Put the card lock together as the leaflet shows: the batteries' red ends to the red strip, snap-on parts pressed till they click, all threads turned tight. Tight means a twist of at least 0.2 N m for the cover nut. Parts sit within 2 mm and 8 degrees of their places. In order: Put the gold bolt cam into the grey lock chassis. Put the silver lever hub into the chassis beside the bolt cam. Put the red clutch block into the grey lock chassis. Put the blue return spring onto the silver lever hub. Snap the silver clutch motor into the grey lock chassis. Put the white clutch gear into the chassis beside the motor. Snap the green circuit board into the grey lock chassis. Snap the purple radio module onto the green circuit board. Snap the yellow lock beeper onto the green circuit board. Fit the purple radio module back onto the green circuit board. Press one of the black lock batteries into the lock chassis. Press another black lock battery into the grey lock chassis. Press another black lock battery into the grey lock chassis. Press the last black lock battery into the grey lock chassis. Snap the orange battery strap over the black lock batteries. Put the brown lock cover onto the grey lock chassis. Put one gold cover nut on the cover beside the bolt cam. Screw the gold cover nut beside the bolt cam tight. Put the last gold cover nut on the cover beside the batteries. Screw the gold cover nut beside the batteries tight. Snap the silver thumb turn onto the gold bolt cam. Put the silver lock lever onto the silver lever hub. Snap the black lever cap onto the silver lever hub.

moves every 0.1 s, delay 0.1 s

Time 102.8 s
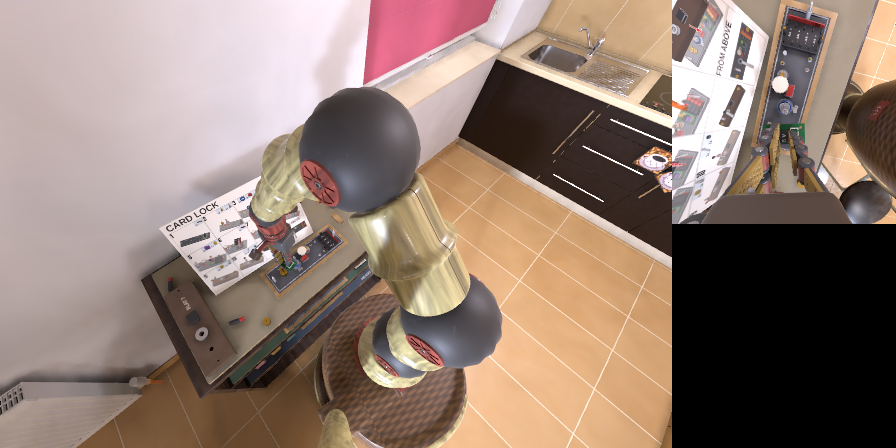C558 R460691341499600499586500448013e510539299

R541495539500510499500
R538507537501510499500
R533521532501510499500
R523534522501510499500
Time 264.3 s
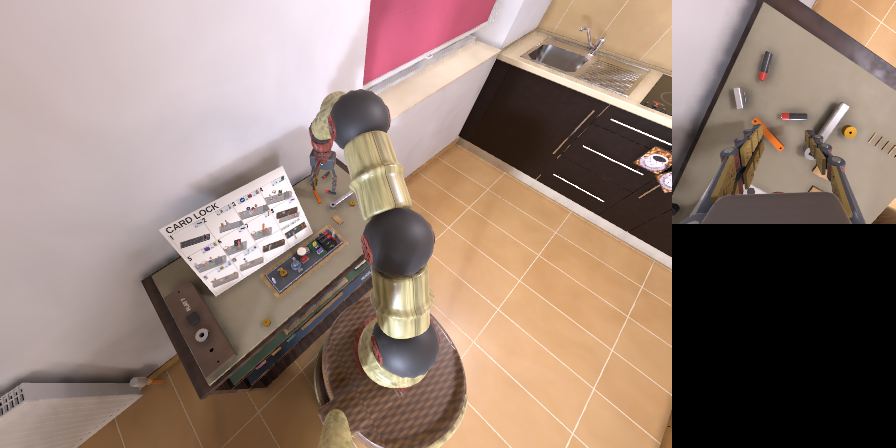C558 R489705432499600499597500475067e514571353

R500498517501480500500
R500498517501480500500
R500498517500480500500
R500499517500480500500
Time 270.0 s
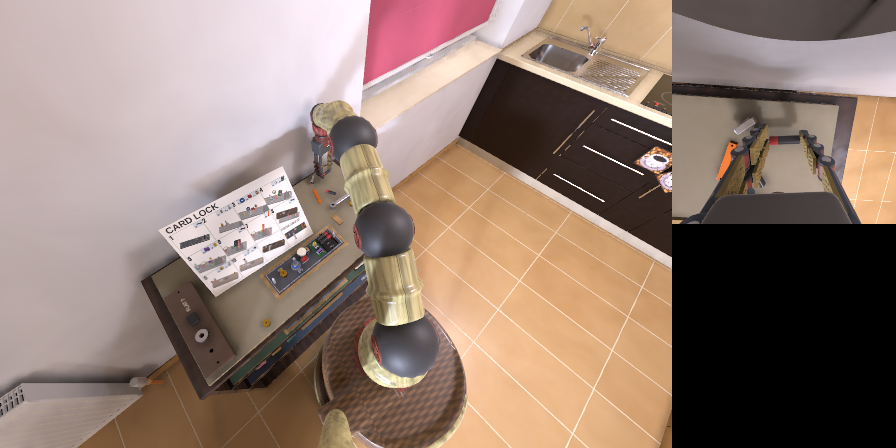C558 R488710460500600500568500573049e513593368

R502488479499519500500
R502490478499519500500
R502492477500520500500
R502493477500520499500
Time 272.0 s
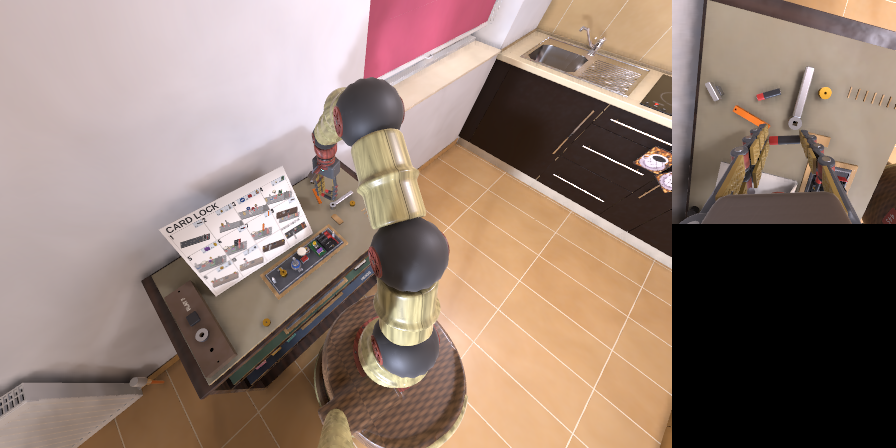C558 R493700417500600499583500445049e517560343

R501496489500509500500
hold
hold
hold
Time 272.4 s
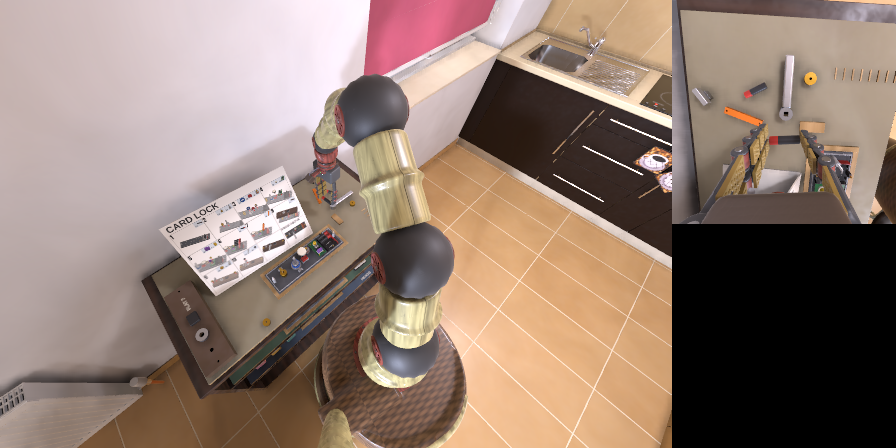C558 R493699413500600500574500433049e517558340

hold
R501497491500507500500
R502496483500514500500
R503496478501519500500
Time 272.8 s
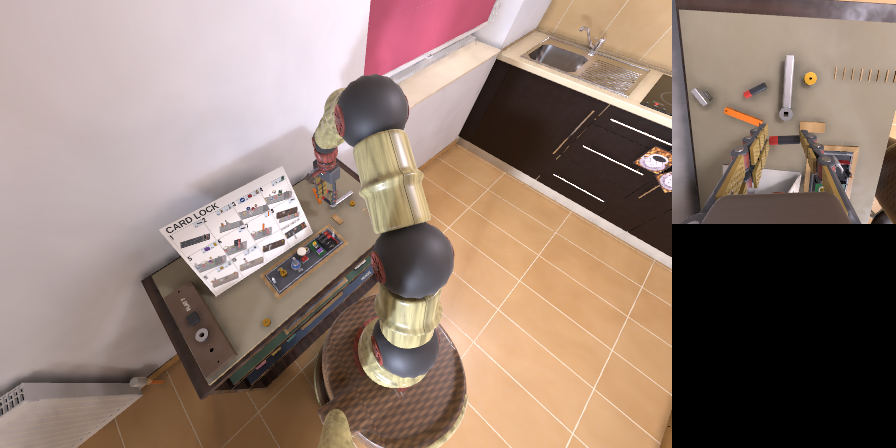C558 R493699412500600499572500431049e517557339

R503495477500519500500
R503495477500520500500
R502495478500520500500
R502496478500520500500
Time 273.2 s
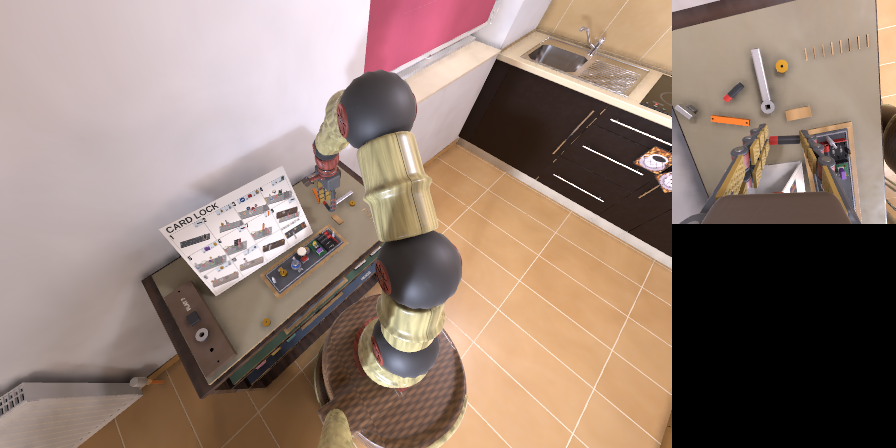C558 R494698404500600500555500416049e518553333

R503496478499519500500
R503496478499519500500
R503496477500520500500
R503495477500520500500
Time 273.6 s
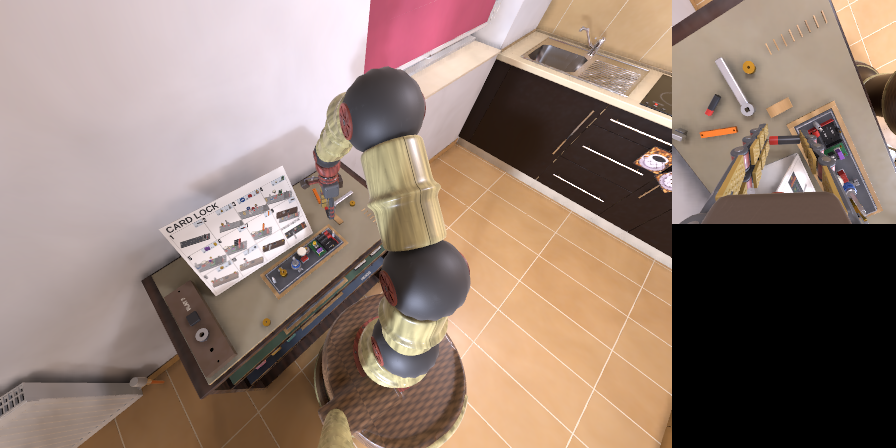C558 R495697395500600500526500403049e519550328

R503495477500519500500
R502496478499519500500
R502496478499520500500
R503496478500520500500
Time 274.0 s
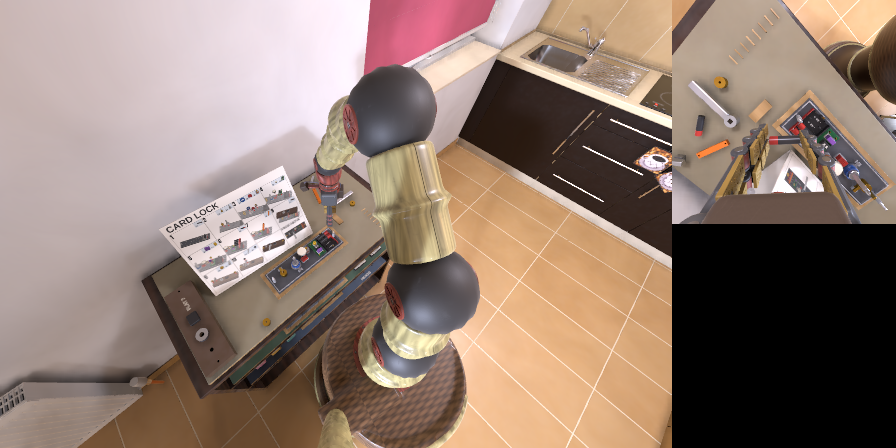C558 R496696386500600500498500400049e520546322

R504497477500520500500
R503499477500519500500
R503501478500519500500
R502505479500520500500
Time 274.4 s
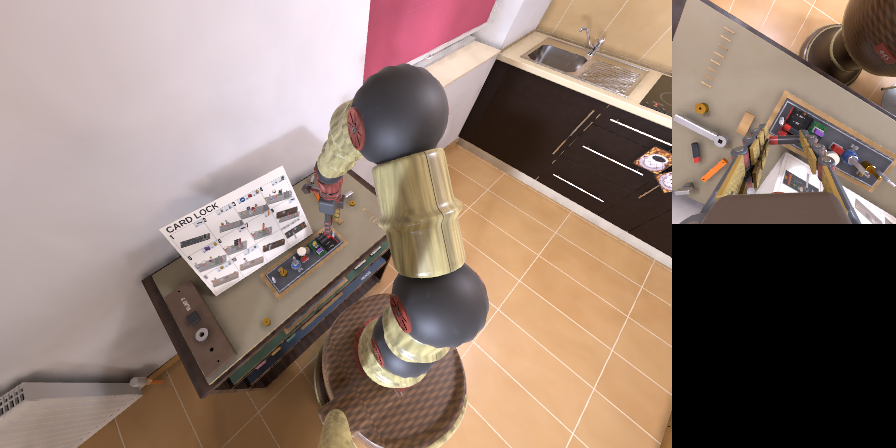C558 R497695377500600500470500405049e521543316

R503508479499520500500
R502511483499520500500
R502515486500519500500
R502518490500519500500
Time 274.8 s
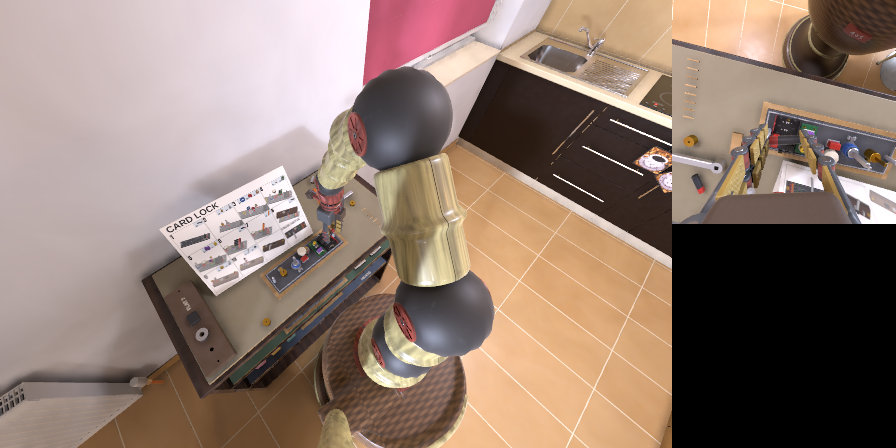C558 R498698369500600500445500417049e521543314

R502519493500518500500
R501515497500512501500
R501510499
R501505499
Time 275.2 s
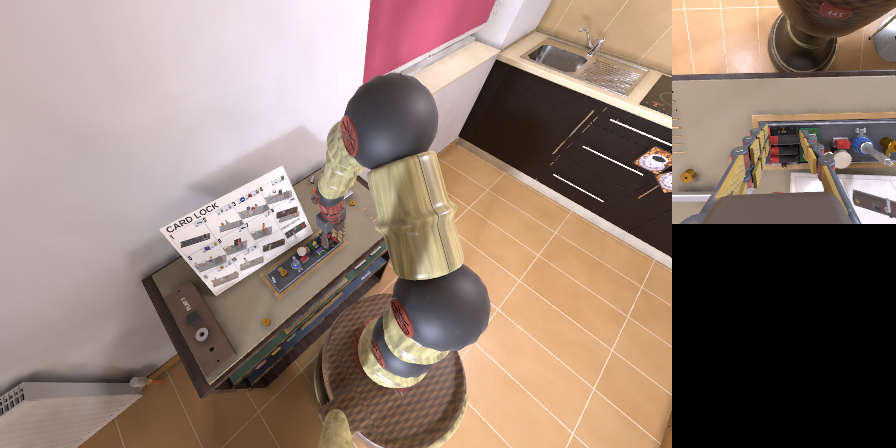C558 R498706366500600500427500432049e519546318

R501502499
hold
hold
hold
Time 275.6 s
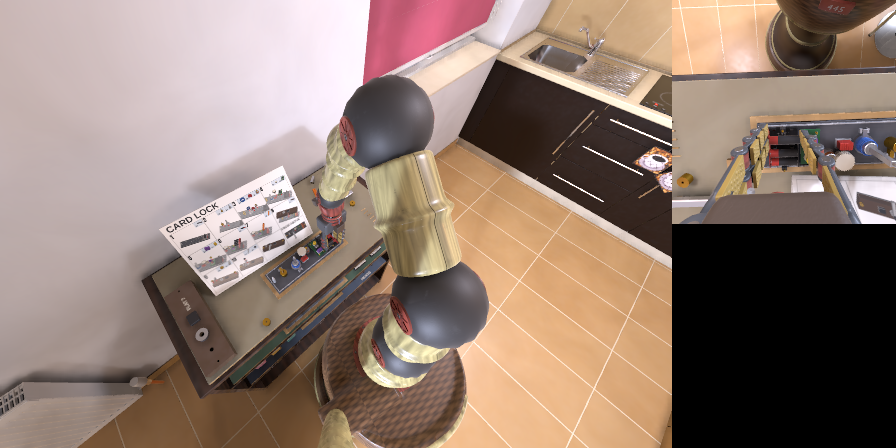C558 R498708366499600500427499432049e519547319

hold
hold
R502499500
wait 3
R501500500501501500500
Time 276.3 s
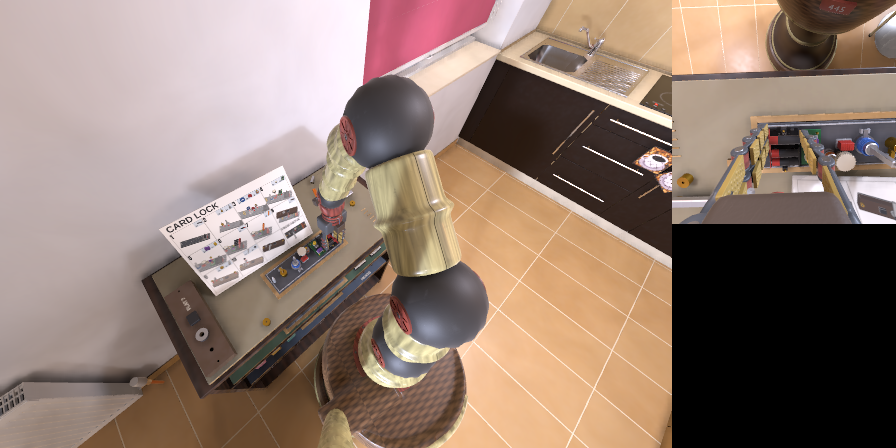C558 R499708367499600500427499432049e519547319

R501502500
R501504499500501500500
R501506499
R501507500
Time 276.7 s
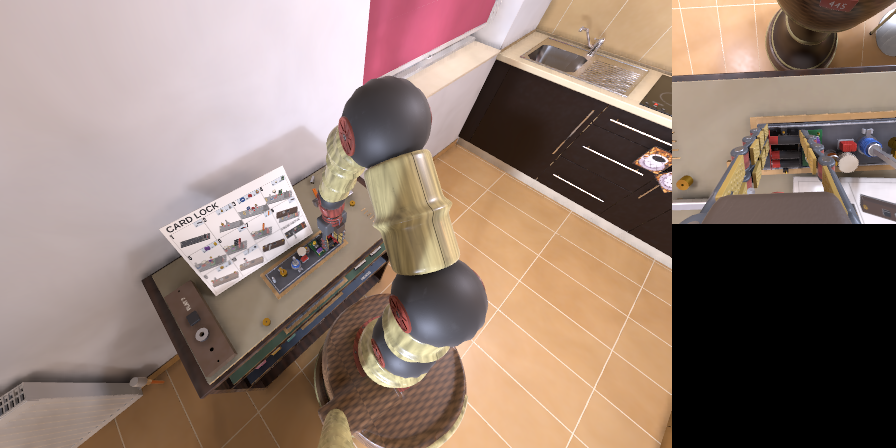C558 R499710367500600500426500433049e518548320

R501506500
R501503500
hold
hold
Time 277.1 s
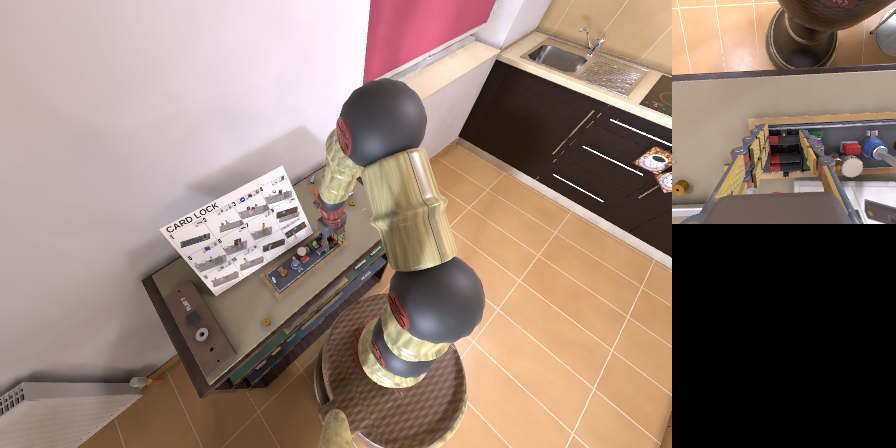C558 R499712367500600500426500433049e518550322

R501500499500500500510
R501500499500500500505
hold
hold
hold
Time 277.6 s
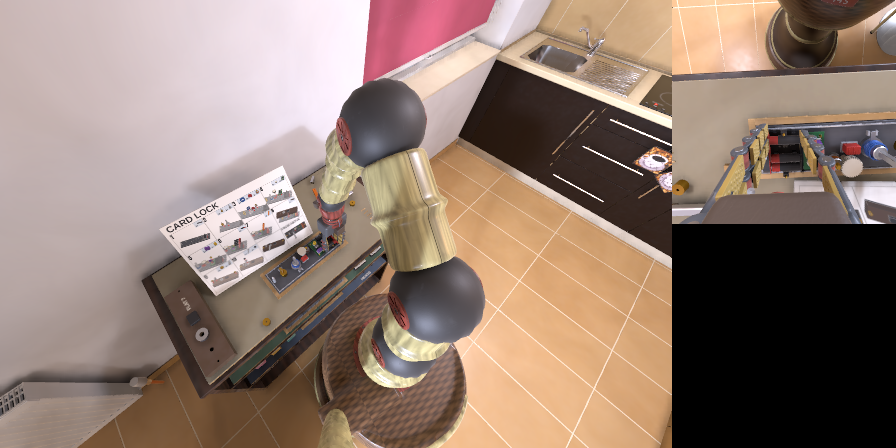C558 R499712367499600500426500433051e518550322

hold
R501496500
R501493500
R501491500
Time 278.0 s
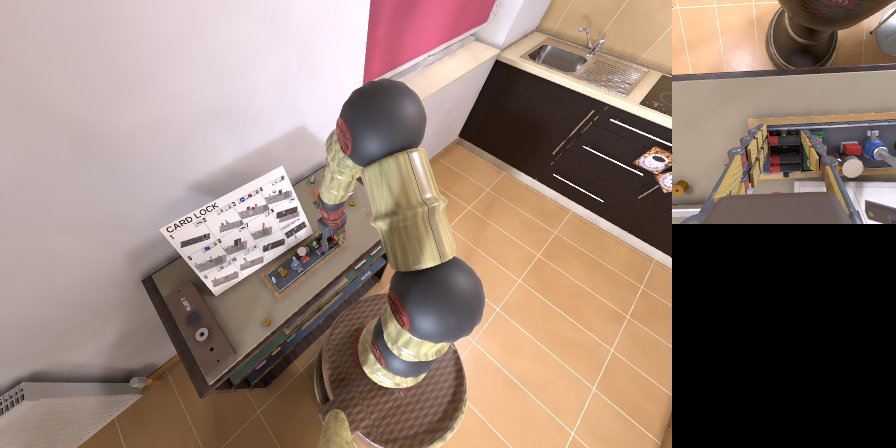C558 R499712367500600500426500433055e518550322

R501492499
hold
R500497499
hold
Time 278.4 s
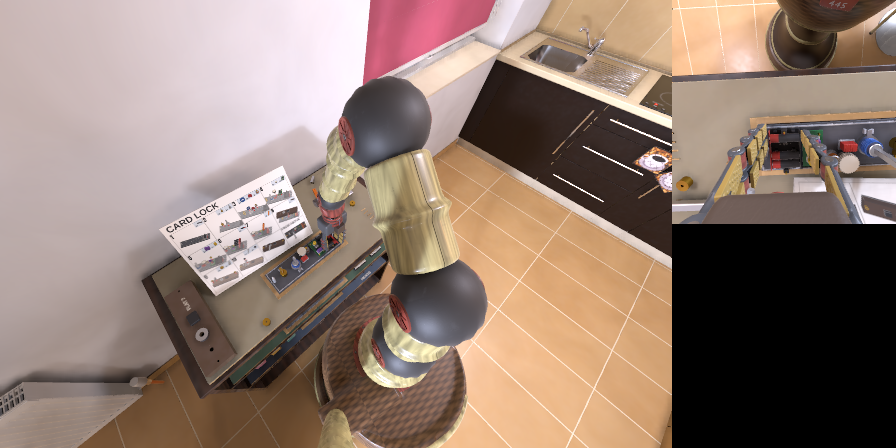C558 R499710367500600500426500433055e518548320

hold
hold
R501499500500500500472
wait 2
R501498499
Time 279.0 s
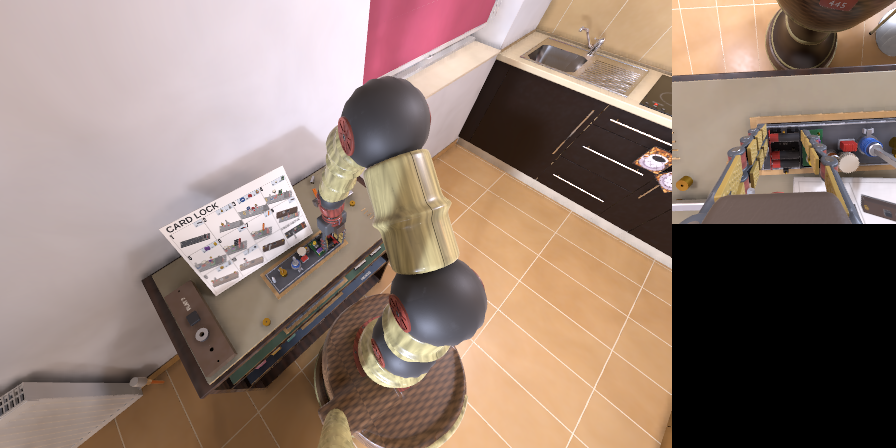C558 R499710367500600500426500433055e518548320

hold
hold
hold
hold
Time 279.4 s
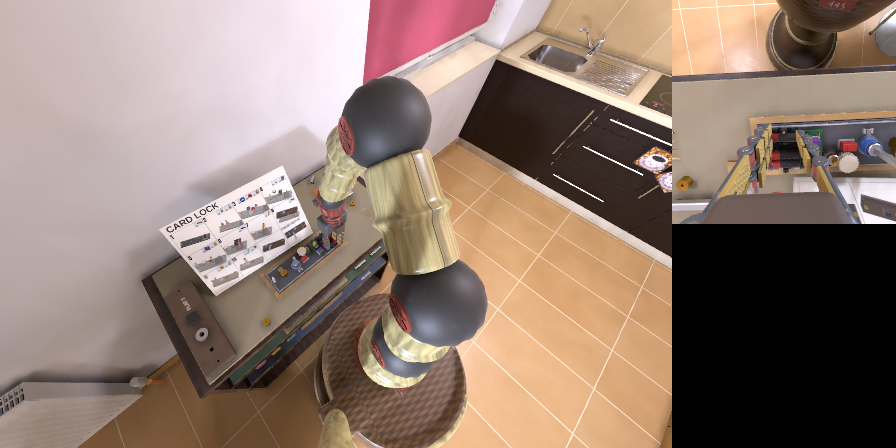C558 R499709367500600500426500433034e518548320

hold
hold
R501502499
R501509499
R501514499
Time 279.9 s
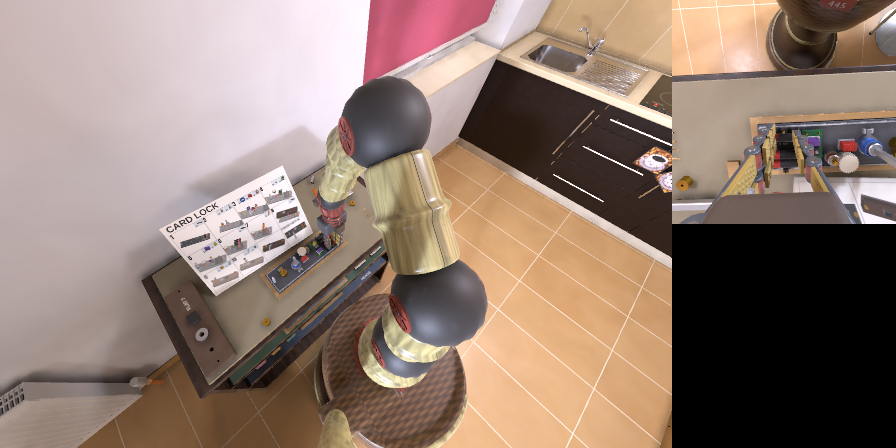C558 R499710367500600500426500433027e518548320

R501517500
R501517499
R501517499
hold
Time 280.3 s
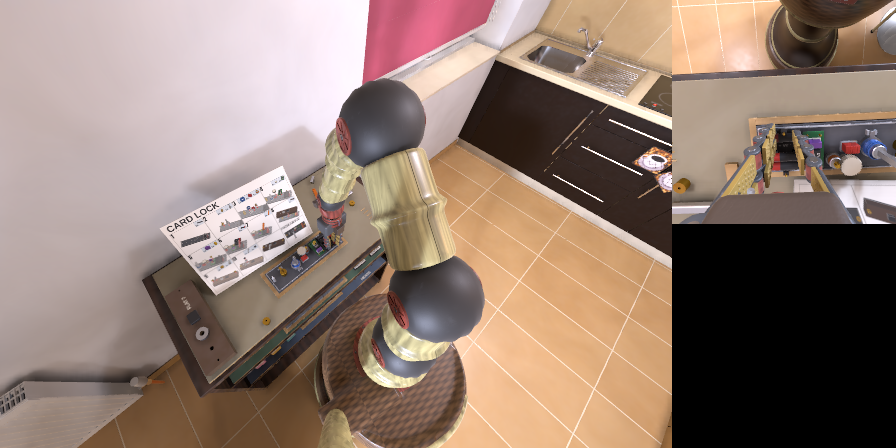C558 R498712369499600501426500433027e517550324

hold
R501503499
R501491499
R501488499
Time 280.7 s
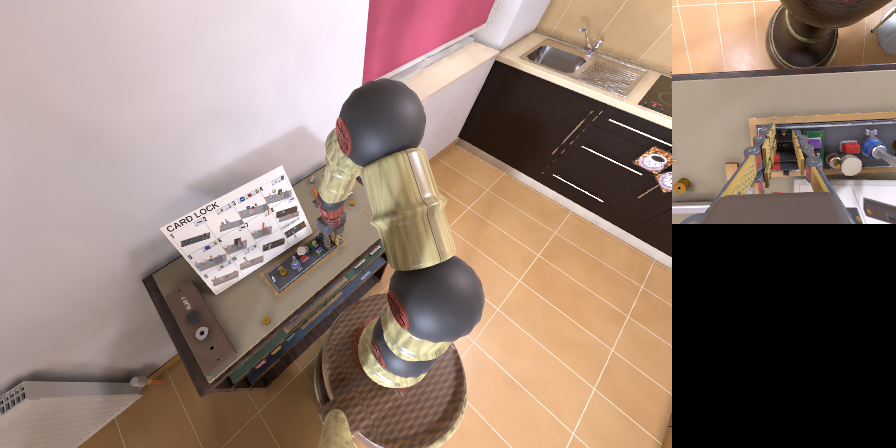C558 R498712369499600501426500433027e517550324

hold
hold
hold
hold
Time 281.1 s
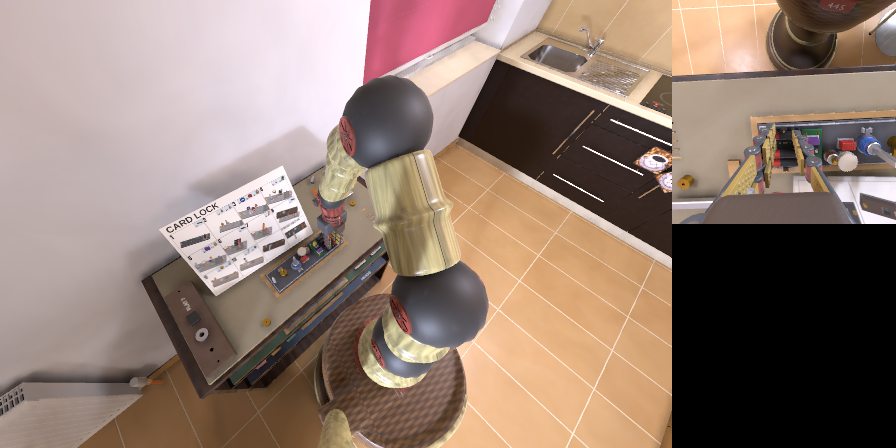C558 R499709367500600500426500433027e519548319

R500495500500493500540
R501490500500486500500
R501486500500481500500
R501486499500481500500
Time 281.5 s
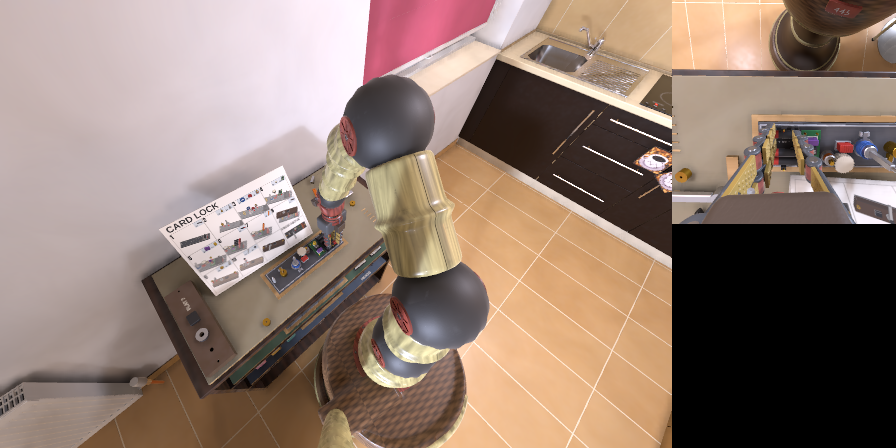C558 R499708367500600500430500429027e519547318

R501486500500480500500
R501486500500480500500
R501487501500480500500
R501487500500480500500
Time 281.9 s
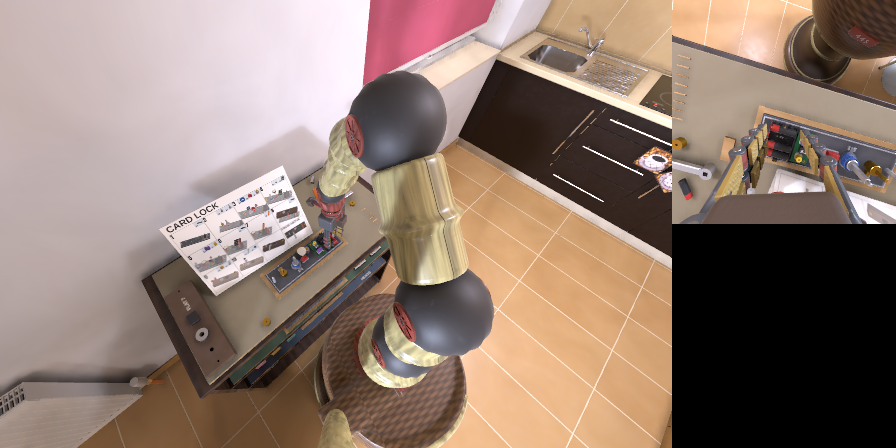C558 R499702367500600500455500411057e521544315

R501487501500480500500
R502486501500481500500
R502486502500481500500
R502486502500480500500
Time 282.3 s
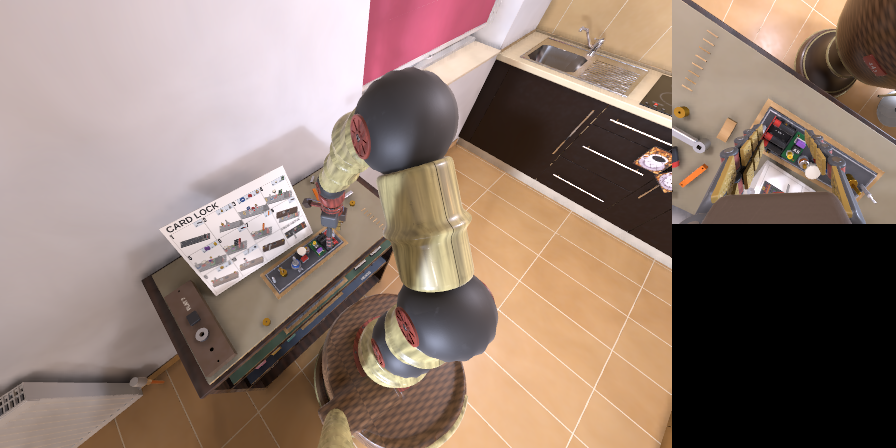C558 R499697368500600500482500402067e522542312

R502487503500480500500
R503488504500480500500
R503489506500480500500
R503490507500480500500
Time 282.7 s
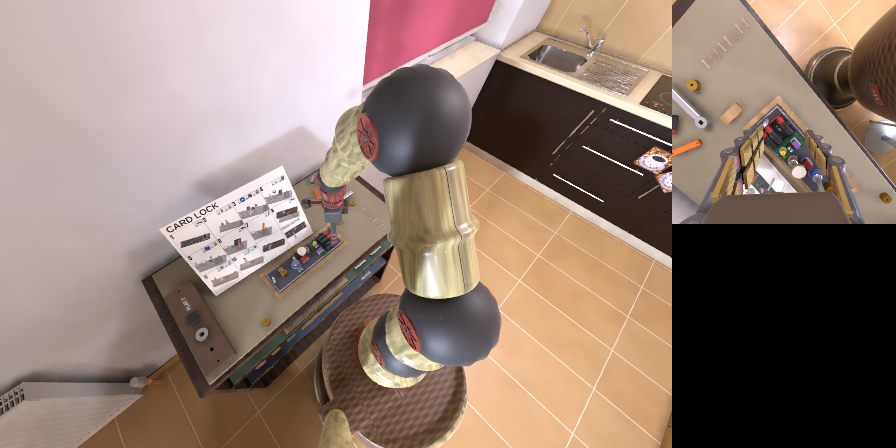C558 R499692369500600500510500401067e523540309

R504494509500481500500
R504498510500481500500
R503500511500480500500
R502500512500480500500
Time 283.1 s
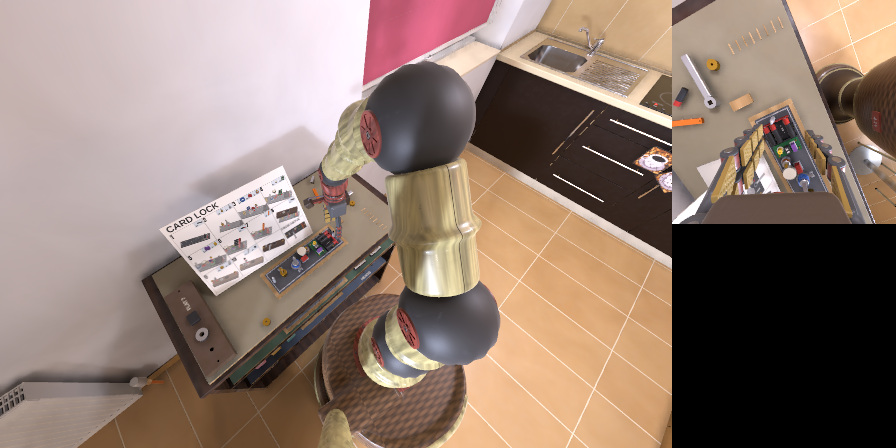C558 R500690373499600500537500407067e524540310

R502500512500481500500
R502500511500481500500
R501500511500480500500
R501501511500480500500
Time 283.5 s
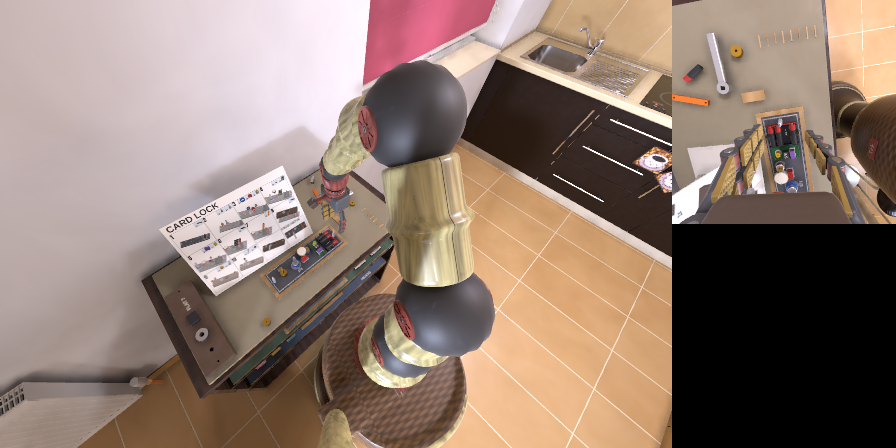C558 R501691377499600500558500419067e524541313

R500501512500480500500
R500500512501480500500
R501501511501481500500
R501500511500481500500
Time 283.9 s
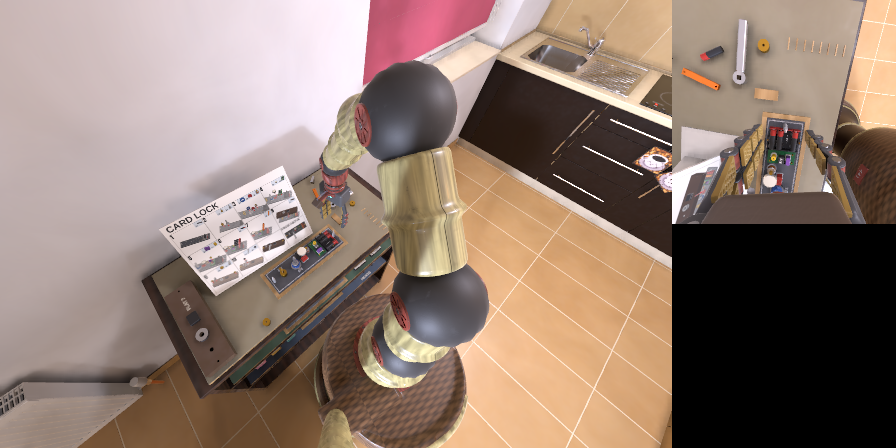C558 R501692382500600499581500442067e523543317

R501501511500481500500
R500501512500480500500
R500501512501480501500
R499501511500480500500
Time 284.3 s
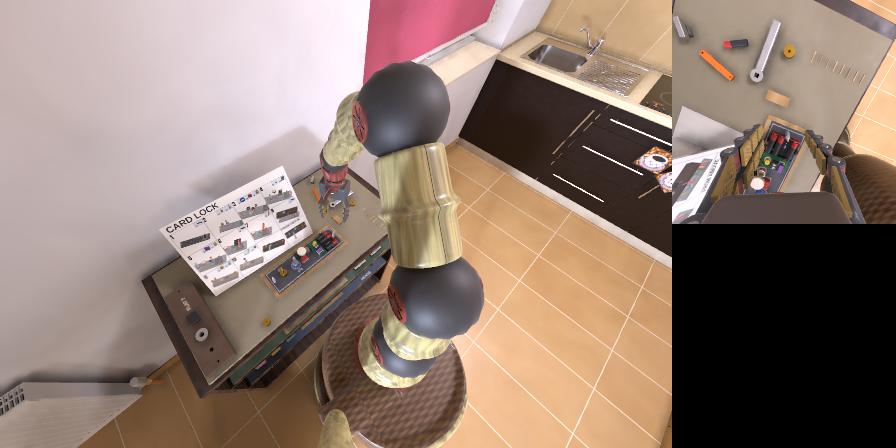C558 R501692387500600499593500462067e522545321

R500500511500480500500
R499500511500480500500
R500501511501481500500
R500501511501481500500
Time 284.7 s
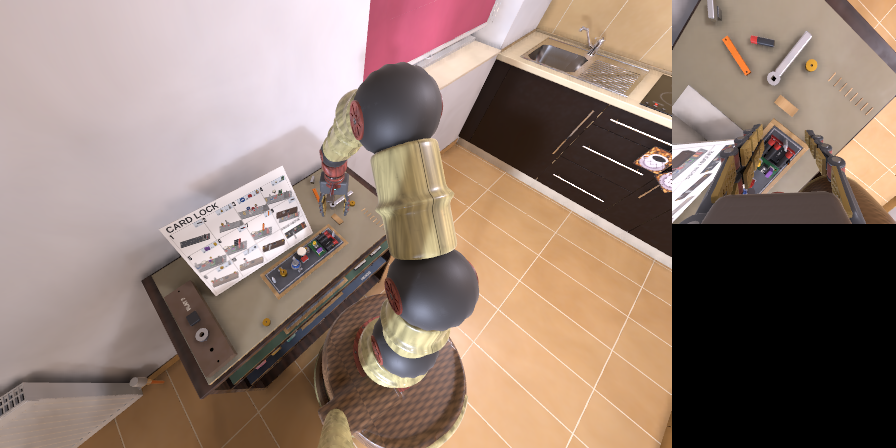C558 R500693392500600499600500494067e522547325

R500501510500482500500
R500500509500484500500
R500500505500490500500
hold
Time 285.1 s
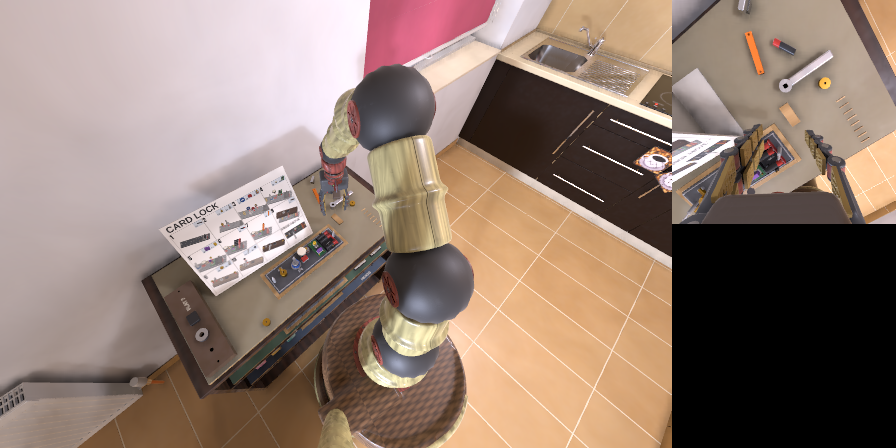C558 R500694396500600499599500517067e521549328

hold
hold
hold
R500499504500492501500
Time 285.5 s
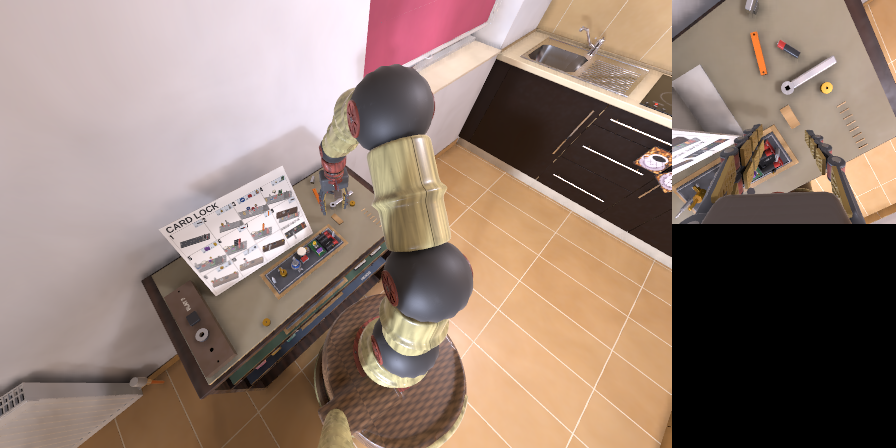C558 R500694397500600499597500523067e521549328

R500500509500484501500
R500501512500480500500
R500502512501480500500
R499501512501480500500
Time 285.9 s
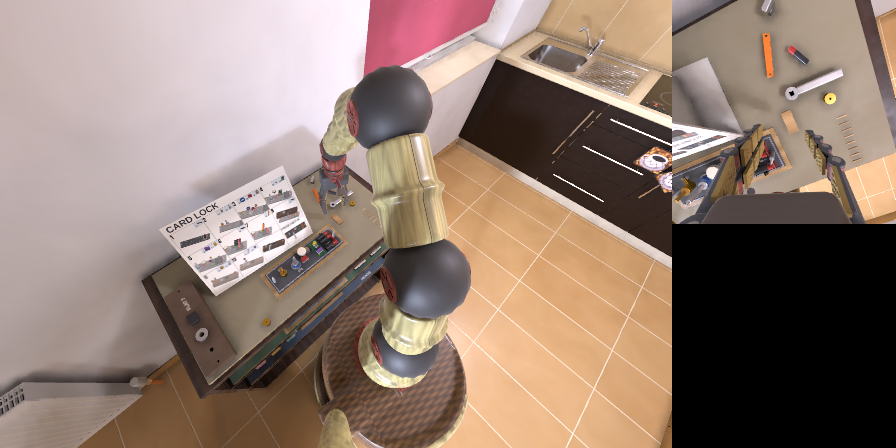C558 R499695400499600499592501539067e521551331

R499501511500480500500
R499501511500479500500
R499501511500479500500
R500501511501480500500
